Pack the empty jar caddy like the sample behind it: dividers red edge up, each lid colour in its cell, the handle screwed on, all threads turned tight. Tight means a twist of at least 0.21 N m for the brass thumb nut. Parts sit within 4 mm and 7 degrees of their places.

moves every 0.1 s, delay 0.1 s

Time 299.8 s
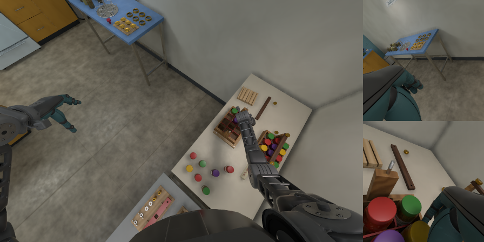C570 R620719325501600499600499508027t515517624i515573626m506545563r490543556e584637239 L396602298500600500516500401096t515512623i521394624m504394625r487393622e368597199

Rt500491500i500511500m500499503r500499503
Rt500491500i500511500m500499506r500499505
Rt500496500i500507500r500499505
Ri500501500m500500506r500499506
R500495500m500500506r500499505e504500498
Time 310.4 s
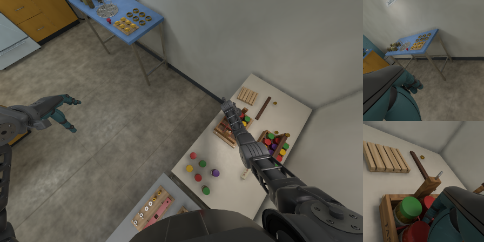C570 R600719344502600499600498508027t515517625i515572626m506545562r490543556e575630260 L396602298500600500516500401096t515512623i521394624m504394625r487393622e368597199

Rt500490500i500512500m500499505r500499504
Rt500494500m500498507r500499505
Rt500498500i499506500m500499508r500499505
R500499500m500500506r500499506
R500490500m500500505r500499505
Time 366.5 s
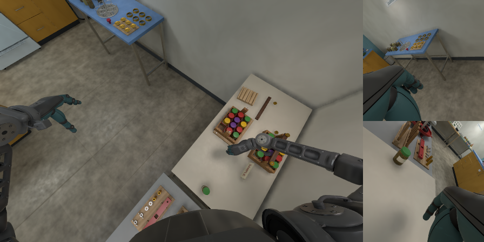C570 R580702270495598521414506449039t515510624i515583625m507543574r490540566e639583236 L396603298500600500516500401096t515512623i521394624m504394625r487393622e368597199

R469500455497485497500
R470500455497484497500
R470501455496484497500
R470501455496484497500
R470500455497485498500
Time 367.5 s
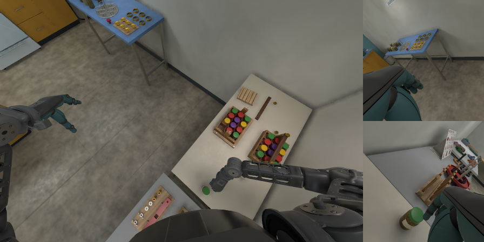C570 R547702221497600506457504410039t515510624i515583625m507543574r490540566e630605232 L396603298500600500516500401096t515512623i521394624m504394625r487393622e368597199

R476514466496484497500
R481520473496486497500
R488522484498489498500
R495519492498492499500
R499511498
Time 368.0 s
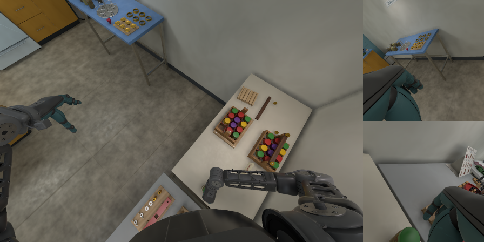C570 R539711209500600501478501402039t515510624i515583625m507543574r490540566e618619231 L396603298500600500516500401096t515512623i521394624m504394625r487393622e368597199

R500504500
hold
hold
R501508499
R502517497
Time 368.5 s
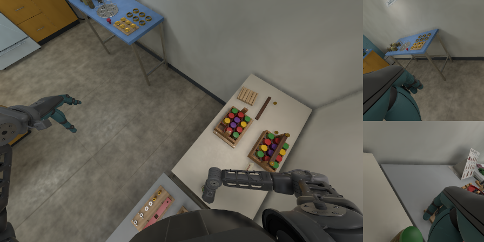C570 R539713209500600500480500402039t515510624i515583625m507543574r490540566e616621231 L396603298500600500516500401096t515512623i521394624m504394625r487393622e368597199

R501520497
R500518499
R500511500
hold
hold
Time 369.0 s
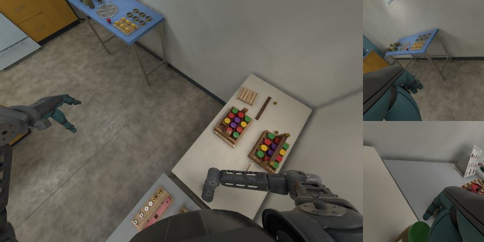C570 R539721208500600500480500402039t515510624i515583625m507543574r490540566e613624230 L396603298500600500516500401096t515512623i521394624m504394625r487393622e368597199

hold
Rt500505500i500495500
hold
Ri500495500
Rt500504500i500495500
Ri500495500
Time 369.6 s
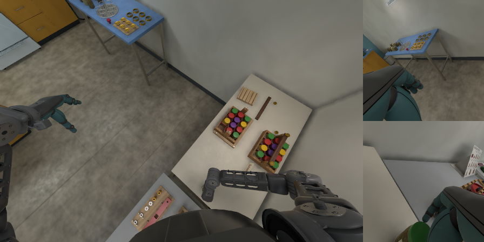C570 R539721208500600500480500402031t515514624i515578625m507543574r490540566e613624230 L396603298500600500516500401096t515512623i521394624m504394625r487393622e368597199

Rt500504500i500495500
Rt500499500i500495500
R500500500i500495500
Rt500505500i500497500
Rt501516498i501488497m500500498r500500498
Rt502525495i503479494m500500497r500500497
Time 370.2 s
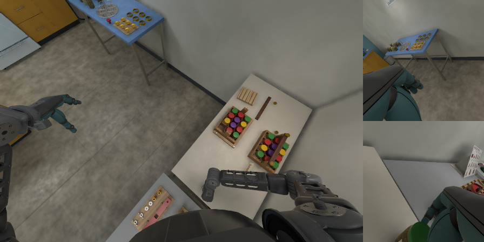C570 R539721208500600500480500402027t515516625i515572626m507543574r490540566e613623230 L396603298500600500516500401096t515512623i521394624m504394625r487393622e368597199

Rt502526494i503476492m500500497r500500497
R500494500t502527493i503474492m500500497r500500497
R500484500501501500500m500500497r500500497
R501472502501504500500m500500497
R502460504500508500500m500500497r500501497
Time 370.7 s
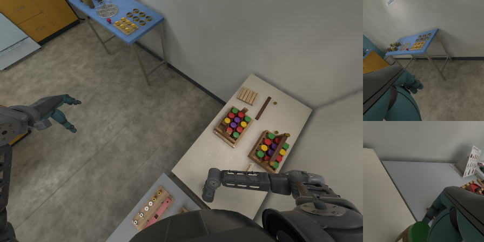C570 R539717208500600501479500402024t515518624i514571625m507543569r490540561e615622230 L396603298500600500516500401096t515512623i521394624m504394625r487393622e368597199

R504453509500511500500
R507451516500513500500m500500497r500501497
R510454525499514500500
R512460533499514500500
R514467540500514500500m500501498r500501499
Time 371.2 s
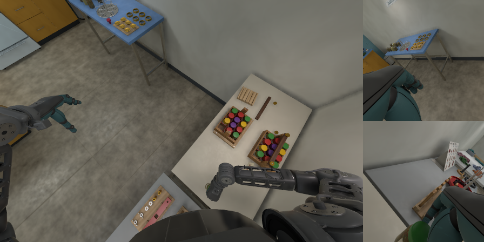C570 R543693217500600500458500409024t515519624i514571625m507543565r490541557e628608232 L396603298500600500516500401096t515512623i521394624m504394625r487393622e368597199

R515474544500516500500
R516480547500517500500
R517484548500517500500
R518488550500516500500
R518492551500515500500
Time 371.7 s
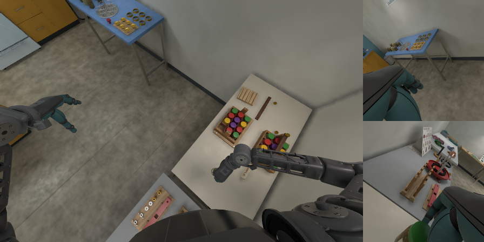C570 R552681244501600500431500428024t515519624i514571625m507544563r490542556e638587238 L396603298500600500516500401096t515512623i521394624m504394625r487393622e368597199

R518495552500514500500t501526494m500501500r500501499
R518497551500513500500
R518498551501512501500
R518499551501512500500
R518499552500512500500
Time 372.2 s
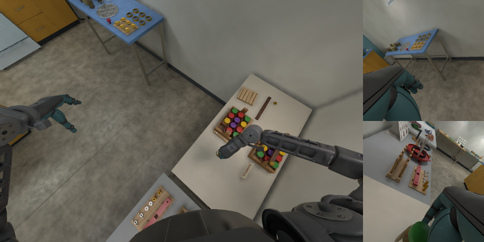C570 R561679269500600500417500445025t514518624i514571625m507545563r490543555e639583240 L396603298500600500516500401096t515512623i521394624m504394625r487393622e368597199

R517499552500512500500
R518499551500512500500
R518500551500512500500
R518500551500513500500
R517502551501513500500e490513513
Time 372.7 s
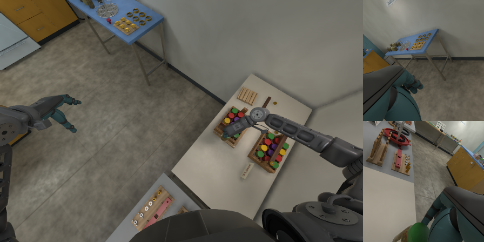C570 R572679299500600499405499467025t514518625i514570625m507545563r490543555e635589245 L396603298500600500516500401096t515512623i521394624m504394625r487393622e368597199

R518508550501514500500e488515515
R517516547500515500500
R513526537500514500500
R507536522501511499500
R503537509501507499500
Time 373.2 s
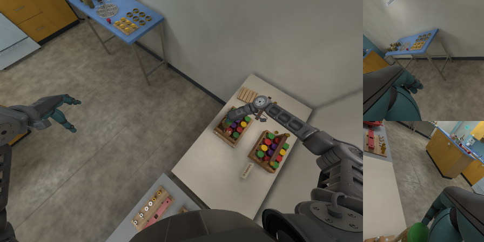C570 R580688319499600499401499490025t514518625i514570625m507545563r490543555e628597251 L396602298500600500516500401096t515512623i521394624m504394625r487393622e368597199

R500530502
R500518500
hold
hold
hold
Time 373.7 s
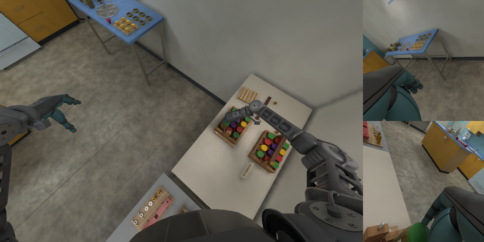C570 R580699321500600500400500494025t514518625i514570625m507545563r490543555e623605252 L396602298500600500516500401096t515512623i521394624m504394625r487393622e368597199

hold
R500501500502500500500
R500503500503500501500
R499507500504500501500
R499512500504500501500
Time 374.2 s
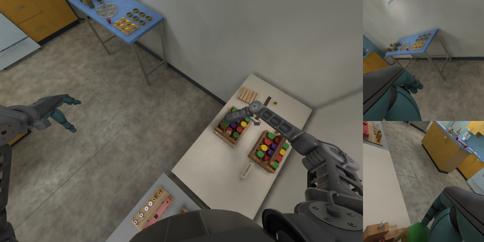C570 R580700321499600504400499494025t514518625i514570625m507545563r490543555e623605251 L396602298500600500516500401096t515512623i521394624m504394625r487393622e368597199

R499517500t501526493
R500519500
R500517501
R500516500
R500518500
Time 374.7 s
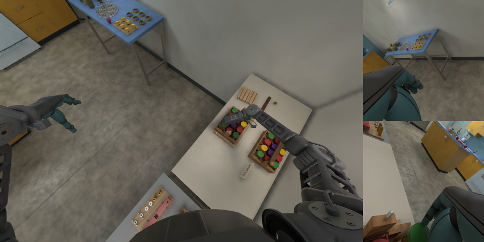C570 R580709321499600506400499493024t513519624i514571625m507545563r490543555e619610252 L396602298500600500516500401096t515512623i521394624m504394625r487393622e368597199

R500521500
R500521500
R501518500
R501510500
hold
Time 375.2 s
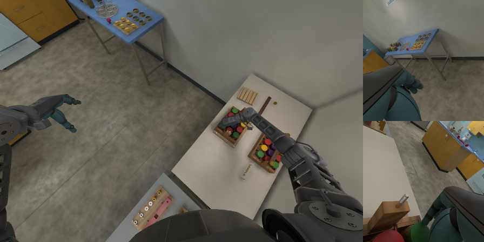C570 R580719321498600506400499493024t513519624i514571625m507545563r490543555e612616254 L396602298500600500516500401096t515512623i521394624m504394625r487393622e368597199

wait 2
Rt502520496i503481495
Rt500507499i501493499
Rt500499500i500501500
Rt500497500i500503500
Rt500495500i500505500
R500501500t501490500i500512500m500499505r500498504
Rt502493500i501510500m500499506r500497506
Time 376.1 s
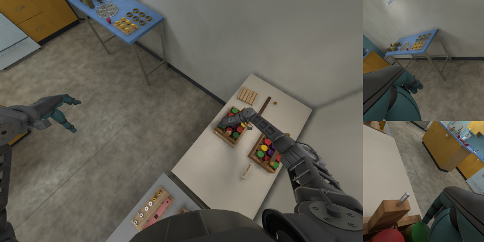C570 R580719321499600506400499493029t513515624i514575625m507545563r490543555e611616254 L396602298500600500516500401096t515512623i521394624m504394625r487393622e368597199

Rt502497500i501506500m500500506r500498508
Rm499500506
Rt501501500i500499500m499499505r500500504
R500499500
R500491500r500500502e509492499
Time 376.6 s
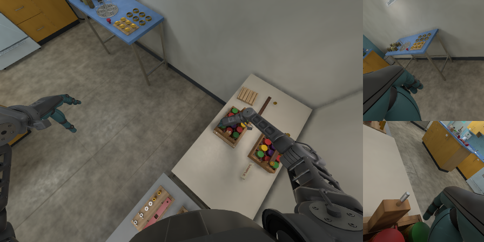C570 R580719321499600506400499493039t515509624i515584625m506544572r490541564e611616254 L396602298500600500516500401096t515512623i521394624m504394625r487393622e368597199

R500481500m500500501
R502468500
R501461499
R501458500
R500460500
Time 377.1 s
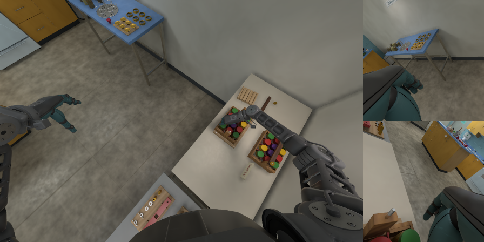C570 R580705321499600506400500494039t515510624i515583625m506543574r490541566e622606251 L396602298500600500516500401096t515512623i521394624m504394625r487393622e368597199

R500469500
R500479500
R499489500
hold
hold
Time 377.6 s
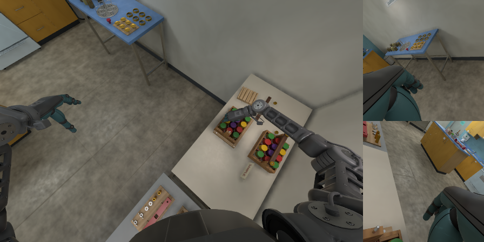C570 R580692321499600506400499494039t515510624i515583625m506543574r490541566e627601249 L396602298500600500516500401096t515512623i521394624m504394625r487393622e368597199

hold
hold
Re497509494
Re493517489
R501501499e491521487
Re489521487
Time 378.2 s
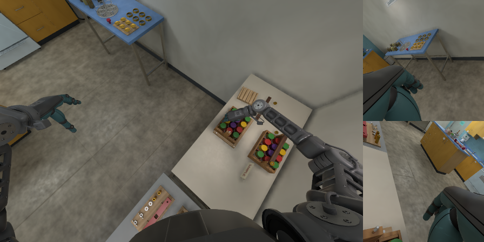C570 R580692321498600506400499493039t515510624i515583625m506543574r490541566e625604247 L396602298500600500516500401096t515512623i521394624m504394625r487393622e368597199

Re487522487
R501500500e485523487
Re483524488
Re480523489
R500500500e478522490
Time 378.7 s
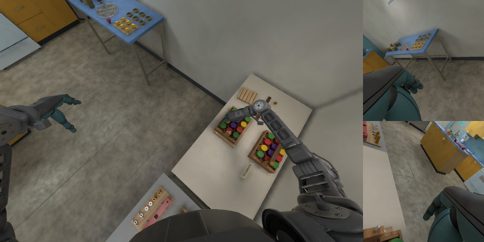C570 R580692321498600506400499493039t515510624i515583625m506543574r490541566e616619240 L396602298500600500516500401096t515512623i521394624m504394625r487393622e368597199

Re476522491
R501501499e473522493
Re471520495
Re470519497
R500500500e472516499
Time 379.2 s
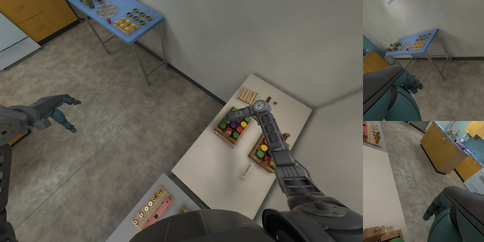C570 R580693321498600506400498493039t515510624i515583625m506543574r490541566e605628237 L396602298500600500516500401096t515512623i521394624m504394625r487393622e368597199

R500500500e483509500
R500500500500500499500e494502500
hold
hold
hold
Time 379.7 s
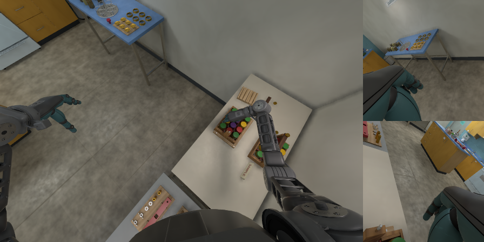C570 R580693321499600506400499493039t515510624i515583625m506543574r490541566e597632236 L396602298500600500516500401096t515512623i521394624m504394625r487393622e368597199

Ri500501500
Rt500496501i501506501m500500508r500499503
Rt500489501i503513501m499505527r500497519
Rt500482500i505515500m498538547r498518546
Rt500483498i505513499m498560541r497552551
Rt500489498i503510498m498548521r498566533
Rm502525503
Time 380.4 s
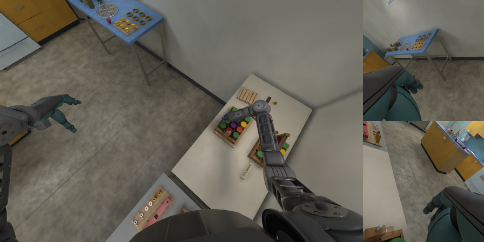C570 R580693321499600506400499493080t515493624i520600626m502576622r488557613e597632236 L396603298500600500516500401096t515512623i521394624m504394625r487393622e368597199

Rm501512499r500519499
Rr500507498
Rm500505500 B501499499
B505494495
Rr500501500 B512486489
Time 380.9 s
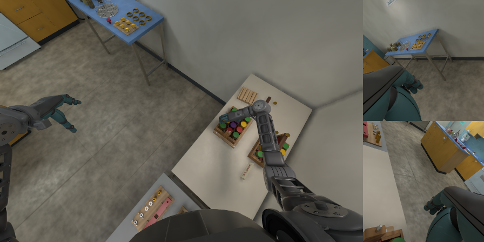C570 R580693321499600506400499493096t515488623i521606624m504606625r487606621e597632236 L396603298500600500516500401096t515512623i521394624m504394625r487393622e368597200

R502499502 B519477483
B525470477
B531464472
B537459468
B542455465
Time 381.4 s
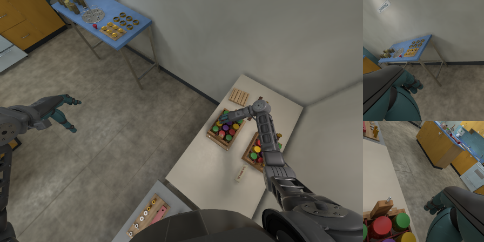C570 R587698326499600506400499494096t515488623i521606624m504606625r487607621e605637244 L402607305500600500515500401096t515512623i521394624m504394625r487393622e375601212

B546453462
B549453460
B551454460
B551457461
B549460463
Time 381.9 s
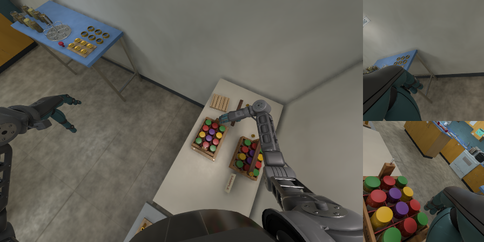C570 R587699321499600506400499493096t515488623i521606624m504606625r487607621e603639237 L402609298500600500516500401096t515512623i521394624m504394625r487393622e374603200

B546465466
B542470470
B536475474
B529481479
B521487485
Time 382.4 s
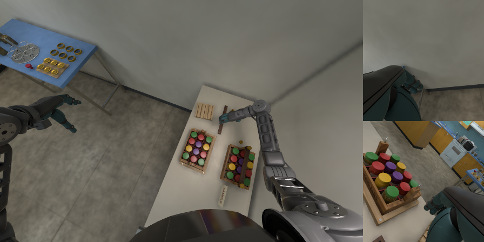C570 R584698320499600506400499493096t515488623i521606624m504606625r487607621e601638236 L400608297500600500516500401096t515512623i521394624m504394625r487393622e372602198

B512493491
hold
hold
hold
hold
